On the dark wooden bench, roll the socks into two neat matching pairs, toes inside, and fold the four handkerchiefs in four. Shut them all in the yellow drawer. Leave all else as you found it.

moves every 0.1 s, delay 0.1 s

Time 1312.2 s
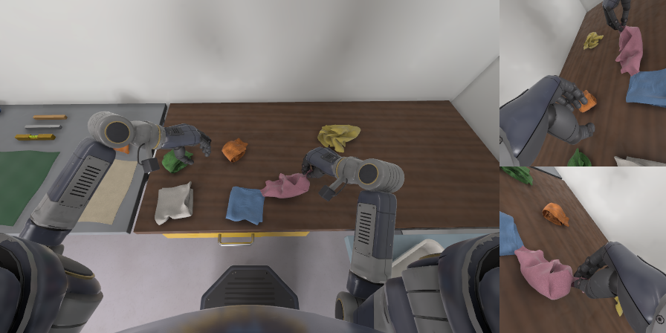C558 R549639333493599516448483583000t515541625i522553626m506552626r487547622l472549609e567631239 L462625338512599508417515446035t515478624i521428625m504428625r488427622l472426609e394607262 E500557

R516485502501497501500e549487503
R514482503501496502500e547484506
R511480504502496502500e544481507
R509478504502497501500e540479508
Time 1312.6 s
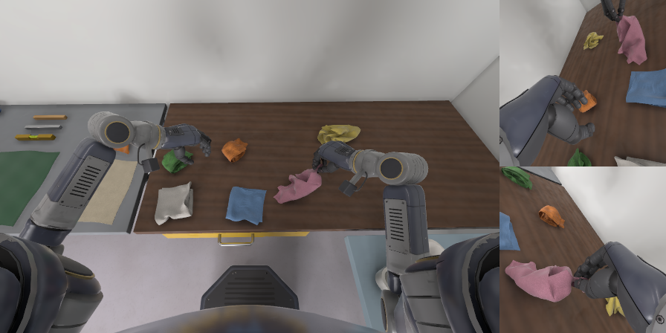C558 R555632335490598517444480580000t515541625i522553626m506552626r487547622l472549609e588624241 L462625338512599508417515446035t515478624i521428625m504428625r488427622l472426609e394607262 E500557

R507477504501497501500e536478509
R505476504501497502500e533477510
R503477503501497502500e529478510
R501478503501497502500e524479510
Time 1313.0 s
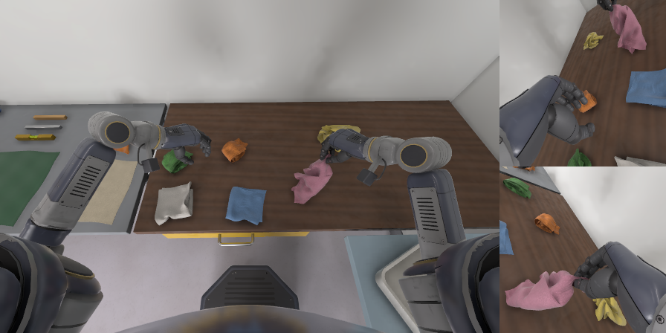C558 R558622337487598518440478577000t515541625i522553626m506552626r487547622l472549609e602614245 L462625338512599508417515446035t515478624i521428625m504428625r488427622l472426609e394607262 E500557

R500479503501497501500e521480509
R499482502501498501500e517482508
R499485501501498501500e513486507
R499487500e509488506
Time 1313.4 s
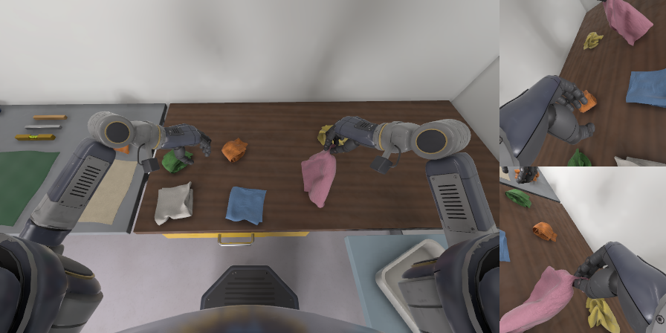C558 R557613338485597519438476575000t515541625i522553626m506552626r487547622l472549609e610606249 L462625338512599508417515446035t515478624i521428625m504428625r488427622l472426609e394607262 E500557

R499491500500499501500e506491504
R499495499e503495503
R499498499e502498502
hold
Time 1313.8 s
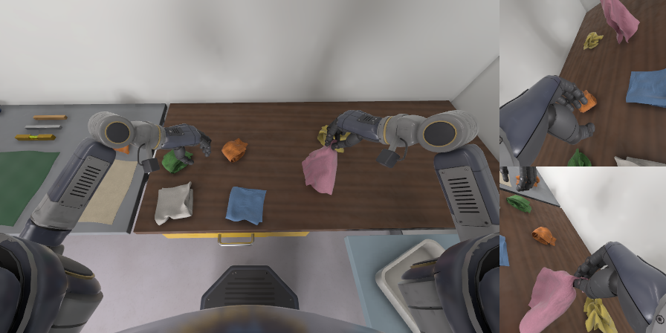C558 R557610339484597518437475574000t515541625i522553626m506552626r487547622l472549609e612604250 L462625338512599508417515446035t515478624i521428625m504428625r488427622l472426609e394607262 E500557

hold
hold
hold
hold
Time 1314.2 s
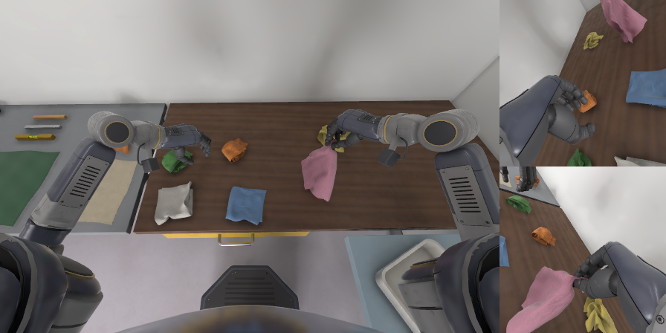C558 R557610339484597518437475574000t515541625i522553626m506552626r487547622l472549609e612604250 L462625338512599508417515446035t515478624i521428625m504428625r488427622l472426609e394607262 E500557

hold
R499499499
hold
hold
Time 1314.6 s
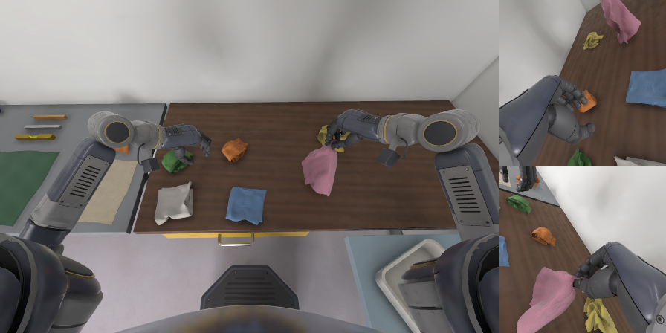C558 R557610339484597518437475574000t515541625i522553626m506552626r487547622l472549609e612604250 L462625338512599508417515446035t515478624i521428625m504428625r488427622l472426609e394607262 E500557

hold
R500500499
hold
hold
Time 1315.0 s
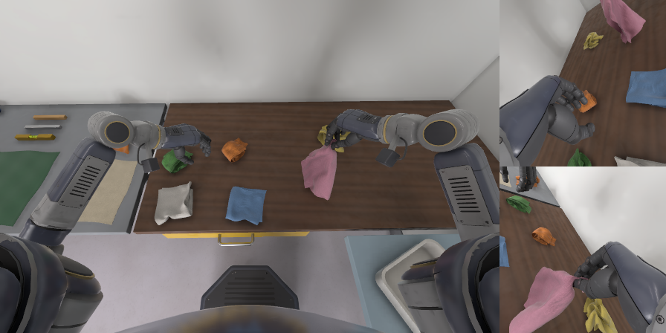C558 R557610339484597518437475574000t515541625i522553626m506552626r487547622l472549609e612604250 L462625338512599508417515446035t515478624i521428625m504428625r488427622l472426609e394607262 E500557

hold
hold
hold
hold
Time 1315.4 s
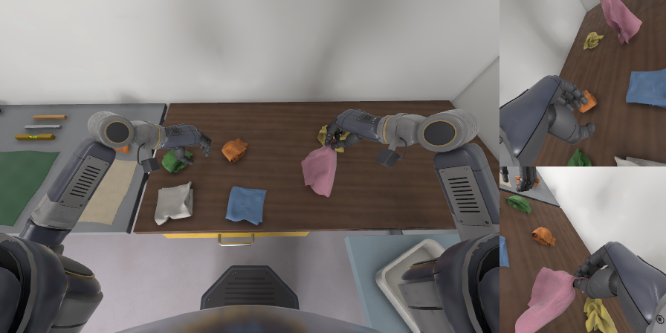C558 R557610339484597518437475574000t515541625i522553626m506552626r487547622l472549609e612604250 L462625338512599508417515446035t515478624i521428625m504428625r488427622l472426609e394607262 E500557

hold
hold
R499499499500502500500 L500500498
R498498500500504499500 L501501498501501499500
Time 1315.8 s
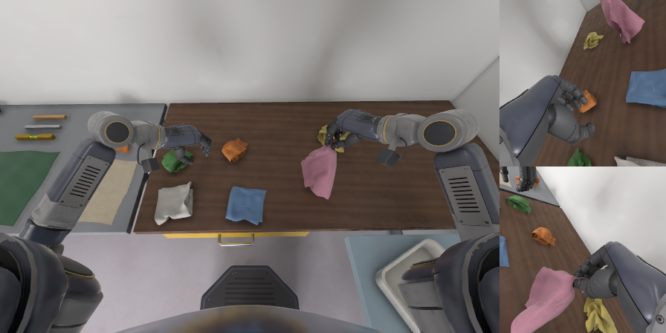C558 R557610339484597518437475574000t515541625i522553626m506552626r487547622l472549609e612604250 L462625338512599508417515446035t515478624i521428625m504428625r488427622l472426609e394607262 E500557

R497498501500505499500 L501502498501501498500
R497498501499505500500 L500502498501500498500
R496499501499506500500 L500502497501500498500
R496498501499507499500 L501502497502501498500
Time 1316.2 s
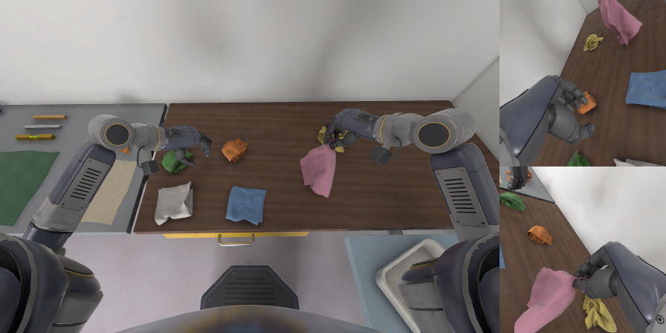C558 R556610340486597518443477579000t515541625i522553626m506552626r487547622l472549609e612603252 L462626337515598509417517446035t515478624i521428625m504428625r488427622l472426609e395609259 E500557

R496498501498508499500 L502502497502501498500
R496498502498510500500 L502502497502501498500
R495498503499511500500 L501503497502502497500
R494497503498511499500 L501503496502502497500
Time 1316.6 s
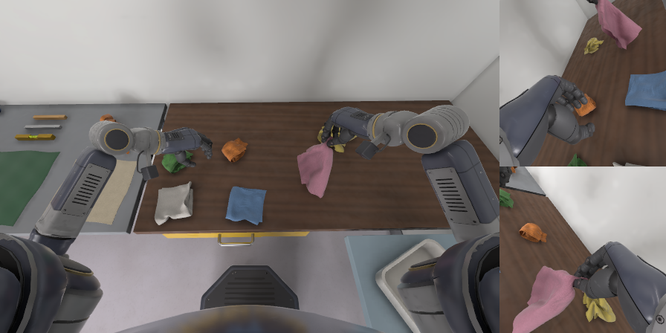C558 R554609341489598518454479586000t515541625i522553626m506552626r487547622l472549609e612603255 L463627337518598512417522449035t515478624i521428625m504428625r488427622l472426609e397611256 E500557

R493497503498512499500 L501504496501501497500
R494497503498513499500 L502504496502501496500
R494497503498513499500 L502504496502502496500
R494497503498512499500e499492521 L502504496502502497500
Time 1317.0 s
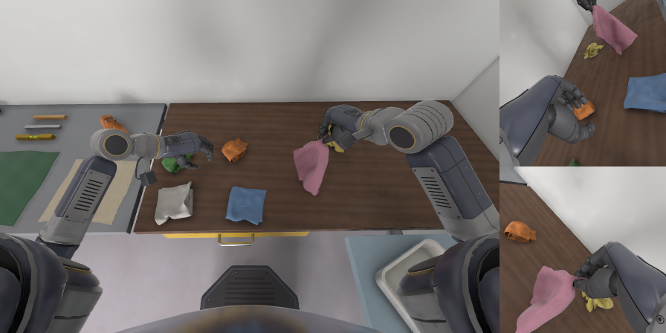C558 R552608343494599516471483594000t515541625i522553626m506552626r487547622l472549609e611601263 L464629335524596514417528451035t515478624i521428625m504428625r488427622l472426609e399615252 E500557

R494498503498512499500 L502504496502502497500
R494498503498512499500 L502503496502501497500
R494497503498511499500 L501503496502501497500
R495498502498510499500 L501503497502501497500
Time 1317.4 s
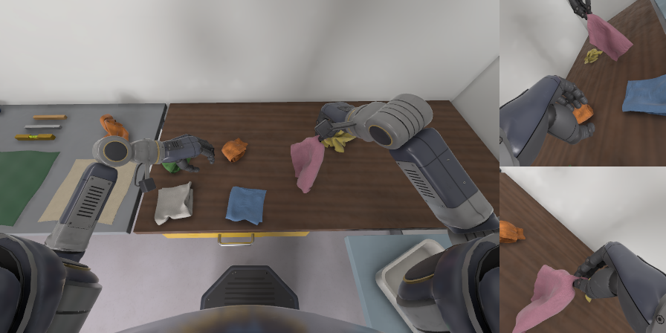C558 R549607344498599514488486598000t515541625i522553626m506552626r487547622l472549609e609598273 L465631334529594516418533454035t515478624i521428625m504428625r488427622l472426609e402617249 E500557

R496498502498508499500 L502503497501501498500
R497498502499507500500 L501502497501501498500
R497498501499507500500 L501502497501501498500e501500496
R497498501499506499500 L501502497501501498500
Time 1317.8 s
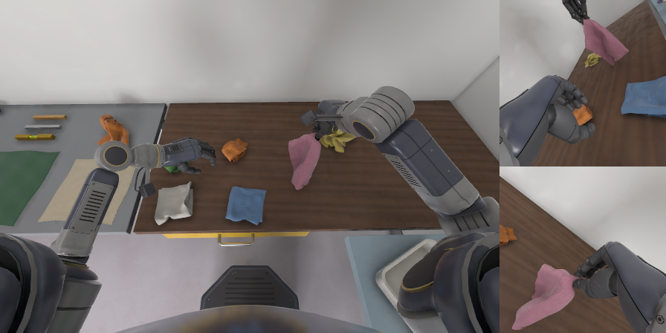C558 R548607346500599511501489599000t515541625i522553626m506552626r487547622l472549609e607597279 L466632333532593518418537456035t515478624i521428625m504428625r488427622l472426609e404618246 E500557

R497498501499505499500
R498499500499504500500 L501501498501501499500
R499499500500503500500
hold
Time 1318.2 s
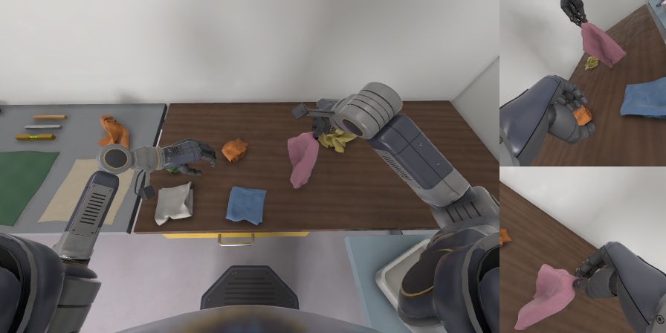C558 R547606346501600510508490599000t515541625i522553626m506552626r487547622l472549609e605596283 L467633333535592518418539458035t515478624i521428625m504428625r488427622l472426609e405619245 E500557

hold
hold
hold
L499500499
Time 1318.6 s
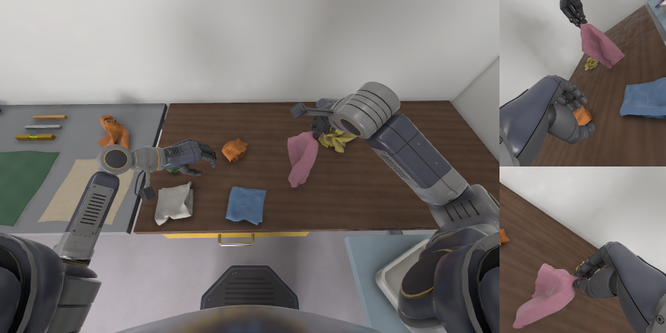C558 R547606346501599510509490599000t515541625i522553626m506552626r487547622l472549609e605596283 L467633333534592518418539458035t515478624i521428625m504428625r488427622l472426609e405619245 E500557

L498500499
hold
hold
L500499499
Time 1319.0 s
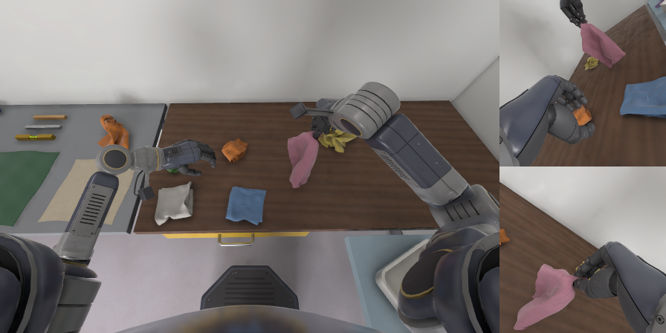C558 R547606346501599510509490599000t515541625i522553626m506552626r487547622l472549609e605596283 L466633333534592518418539458035t515478624i521428625m504428625r488427622l472426609e405619245 E500557

hold
hold
R503501498
R506502498499501500500
R508503497
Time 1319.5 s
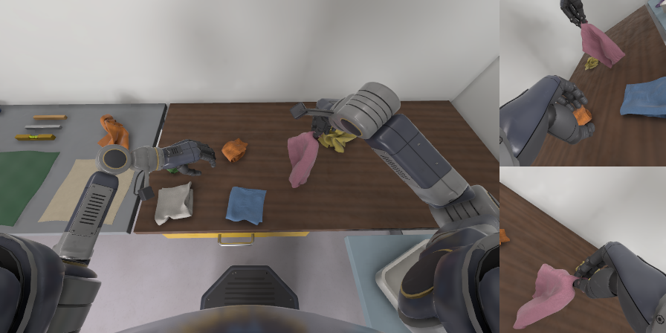C558 R548607346501600510509490599000t515541625i522553626m506552626r487547622l472549609e606596282 L466633333534592518418539458035t515478624i521428625m504428625r488427622l472426609e405619245 E500557

R508503497
R508503498499501500500
R508503498e505500494
R508503497499501501500
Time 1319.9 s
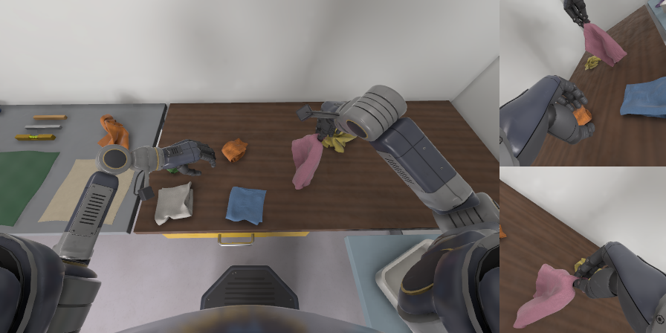C558 R551608345501600508510492599000t515541625i522553626m506552626r487547622l472549609e607597279 L466633333534592518418539458035t515478624i521428625m504428625r488427622l472426609e405619245 E500557

R509503497499501501500
R510504497499501500500
R510505497499501500500
R510506497499501500500
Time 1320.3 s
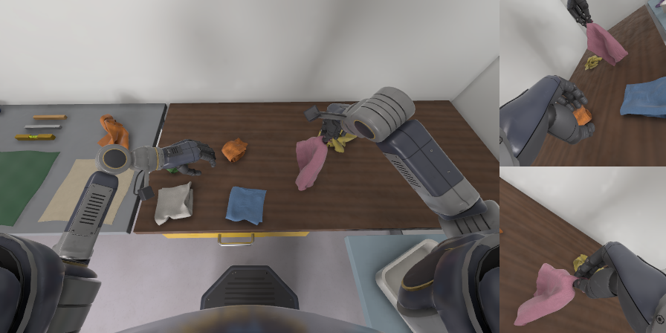C558 R555610345501600507512493599000t515541625i522553626m506552626r487547622l472549609e609598274 L466633333534592518418539458035t515478624i521428625m504428625r488427622l472426609e405619245 E500557

R512506497499502500500
R513506497499502500500
R513507496499501500500
R513508496499501500500
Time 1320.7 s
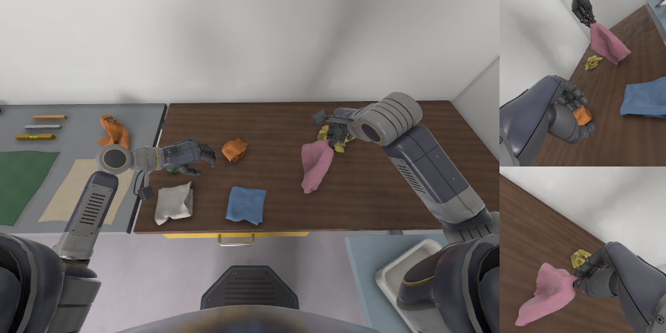C558 R560613344501600505514495599000t515541625i522553626m506552626r487547622l472549609e610600269 L466633333534592518418539458035t515478624i521428625m504428625r488427622l472426609e405619245 E500557

R513509496499501500500e504503486
R514510496499501500500e504503484
R515510496499501500500
R516510496499501501500
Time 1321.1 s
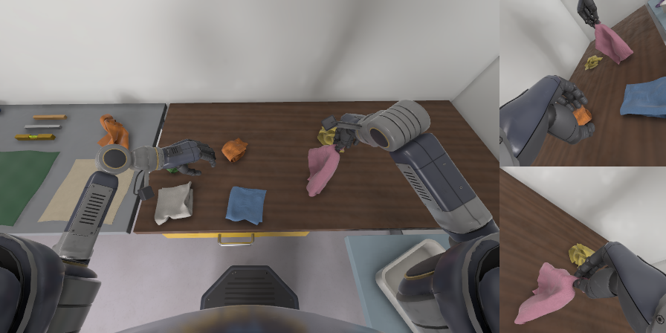C558 R566618342501600503515497599000t515541625i522553626m506552626r487547622l472549609e611602262 L466632333534592518418539458035t515478624i521428625m504428625r488427622l472426609e404619245 E500557

R516511495499501500500
R516512495499501500500
R517513495499502500500
R517513495499502500500
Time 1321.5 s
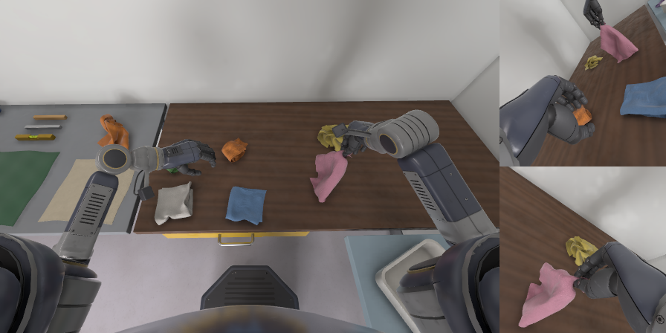C558 R574623341500600501517499599000t515541625i522553626m506552626r487547622l472549609e610605254 L466633333534592518418539458035t515478624i521428625m504428625r488427622l472426609e404619245 E500557

R517513495499501500500
R517514495e500502482
R517514494e499502482
R517514494
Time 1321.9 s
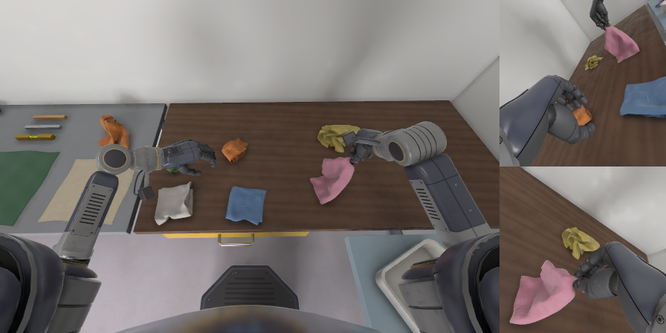C558 R581629339500600500518500598000t515541625i522554626m506552626r487547622l472549609e609607246 L466633333534592518418539458035t515478624i521428625m504428625r488427622l472426609e404619245 E500557

R516514494
R516515494
R515515494
R515514494
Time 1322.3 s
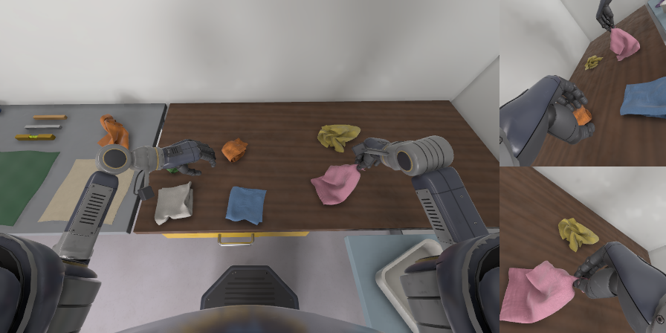C558 R588636337500600500518500598000t515541625i522554626m506552626r487547622l472549609e607609239 L466633333534592518418539458035t515478624i521428625m504428625r488427622l472426609e404619245 E500557

R515514494
R515513495
R514513495
R514513495
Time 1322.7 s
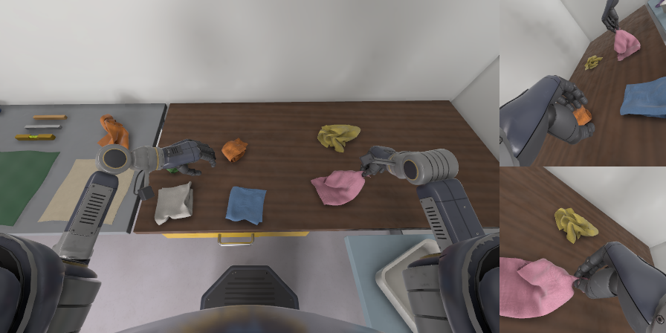C558 R595642335500600500518500598000t515541625i522554626m506552626r487547622l472549609e605610233 L466633333534592518418539458035t515478624i521428625m504428625r488427622l472426609e404619245 E500557

R513512494
R512511495
R512511495e500498494
R512510495
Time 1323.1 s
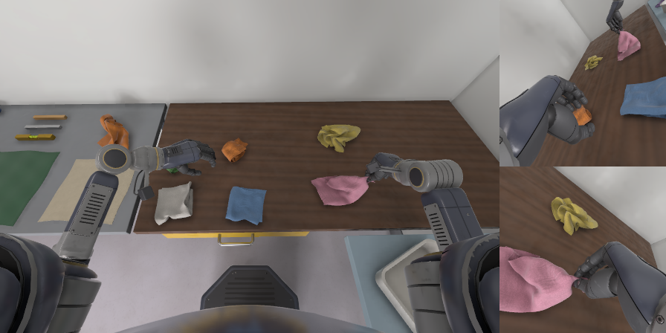C558 R601648333500600500518500598000t515541625i522554626m506552626r487547622l472549609e604611230 L466633333534592518418539458035t515478624i521428625m504428625r488427622l472426609e404619245 E500557

R511510495
R510509496
R510508496
R509507496
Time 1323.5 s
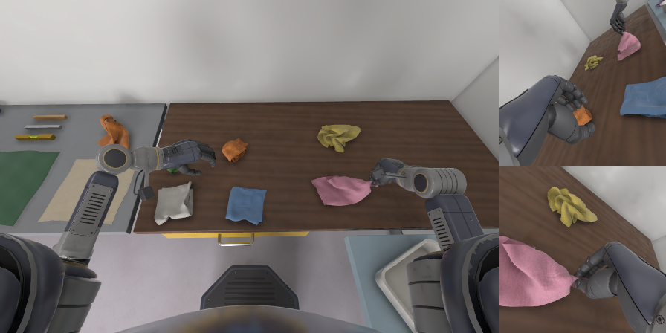C558 R606653331500600500518500598000t515541625i522554626m506552626r487547622l472549609e603610227 L466633333534592518418539458035t515478624i521428625m504428625r488427622l472426609e404619246 E500557

R508507496
R507507497
R507506497
R507506497
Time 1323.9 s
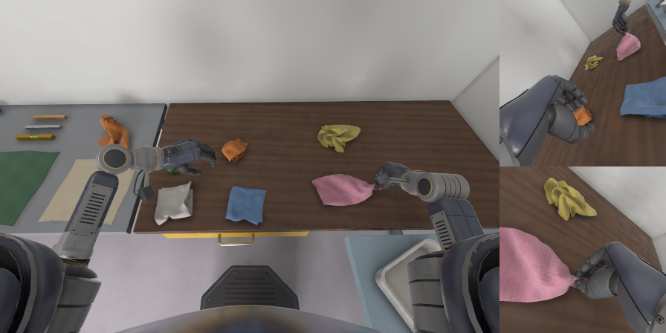C558 R610656330500600500518500598000t515541625i522554626m506552626r487547622l472549609e603610226 L466633333534592518418539458035t515478624i521428625m504428625r488427622l472426609e404619246 E500557

R507505497
R506505497
R506505497
R505504497
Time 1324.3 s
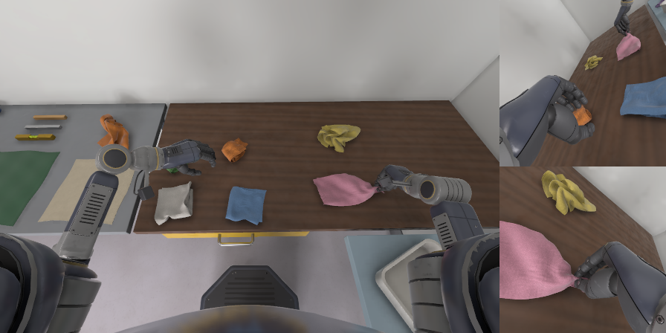C558 R613659329500600500518500598000t515541625i522554626m506552626r487547622l472549609e603610225 L466633333534592518418539458035t515478624i521428625m504428625r488427622l472426609e404619246 E500557

R505504497
hold
hold
hold
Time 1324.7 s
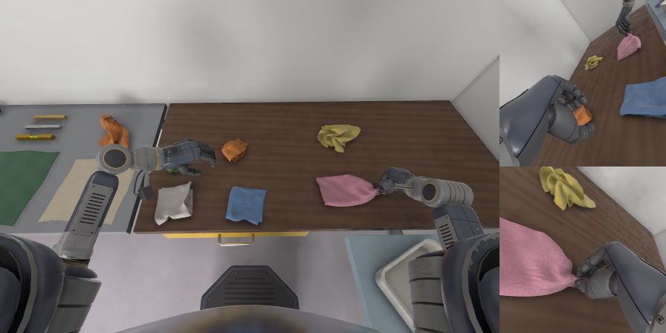C558 R614660328500600500518500598000t515541625i522554626m506552626r487547622l472549609e603610225 L466633333534592518418539458035t515478624i521428625m504428625r488427622l472426609e404619246 E500557

hold
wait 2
R499499500
hold
hold
